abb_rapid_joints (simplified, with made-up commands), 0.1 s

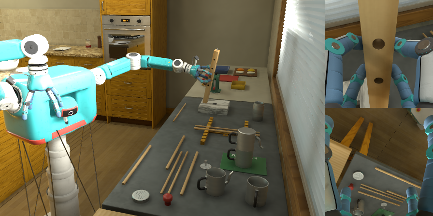R joints 139 81 -112 96 -53 98 126, 408 -348 320, 0 0 -100, 0 100 0, 126, tips 0 -73 123, 72 0 123, 0 72 123, -72 0 123. L joints 21 99 -26 74 -35 9 -98, 564 710 246, 97 12 -20, 21 -78 58, 41, tips 0 27 122, 28 0 122, 0 -28 122, -27 0 122. Torso joints 400. Base. Camera 1250 -957 664, -49 80 -33, 85 52 0
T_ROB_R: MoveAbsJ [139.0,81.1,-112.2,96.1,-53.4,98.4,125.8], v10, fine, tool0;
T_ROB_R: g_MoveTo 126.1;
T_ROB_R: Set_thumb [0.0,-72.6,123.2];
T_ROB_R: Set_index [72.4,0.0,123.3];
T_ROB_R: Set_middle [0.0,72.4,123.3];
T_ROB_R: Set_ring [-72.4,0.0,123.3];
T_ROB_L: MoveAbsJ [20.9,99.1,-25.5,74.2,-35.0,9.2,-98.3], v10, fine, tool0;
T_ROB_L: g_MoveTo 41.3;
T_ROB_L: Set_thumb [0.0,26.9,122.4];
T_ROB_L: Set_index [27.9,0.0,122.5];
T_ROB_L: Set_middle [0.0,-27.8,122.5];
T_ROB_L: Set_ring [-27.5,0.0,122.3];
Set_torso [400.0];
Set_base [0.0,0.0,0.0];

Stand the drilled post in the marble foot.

T_ROB_L: MoveAbsJ [19.8,91.5,-16.1,64.1,-34.0,11.6,-104.3], v500, fine, tool0;
T_ROB_L: g_MoveTo 26.4;
T_ROB_L: Set_thumb [0.0,1.5,109.0];
T_ROB_L: Set_index [-8.0,0.0,101.1];
T_ROB_L: Set_middle [0.0,7.6,101.3];
T_ROB_L: Set_ring [6.7,0.0,102.2];
